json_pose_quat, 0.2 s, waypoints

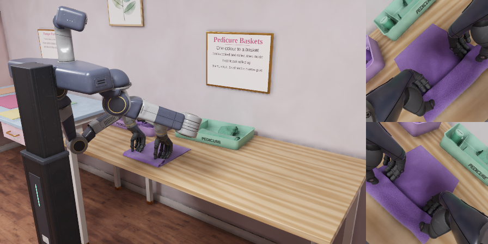R 432 -87 31, -40 4 -92, 91 17 -39, 29, tips 15 25 124, 21 69 126, 4 68 125, -13 69 122, -28 71 109. L 432 71 31, -40 -3 -92, -91 17 39, 28, tips 15 -25 124, 21 -69 125, 4 -69 125, -13 -69 122, -28 -71 109. Base. Camera -721 -1155 751, 75 58 -32, 61 -79 -2
{"right": {"position": [0.432, -0.087, 0.031], "rotation": [0.167, -0.635, -0.746, 0.116], "gripper": 0.029, "thumb": [0.015, 0.025, 0.124], "index": [0.021, 0.069, 0.126], "middle": [0.004, 0.068, 0.125], "ring": [-0.013, 0.069, 0.122], "little": [-0.028, 0.071, 0.109]}, "left": {"position": [0.432, 0.071, 0.031], "rotation": [0.164, 0.632, -0.748, -0.118], "gripper": 0.028, "thumb": [0.015, -0.025, 0.124], "index": [0.021, -0.069, 0.125], "middle": [0.004, -0.069, 0.125], "ring": [-0.013, -0.069, 0.122], "little": [-0.028, -0.071, 0.109]}, "base": [0.000, 0.000, 0.000]}

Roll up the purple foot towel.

{"right": {"position": [0.432, -0.087, 0.033], "rotation": [0.165, -0.635, -0.746, 0.115], "gripper": 0.028, "index": [0.021, 0.068, 0.126], "middle": [0.004, 0.069, 0.125]}, "left": {"position": [0.432, 0.071, 0.032], "rotation": [0.161, 0.631, -0.750, -0.116], "thumb": [0.015, -0.026, 0.124]}}
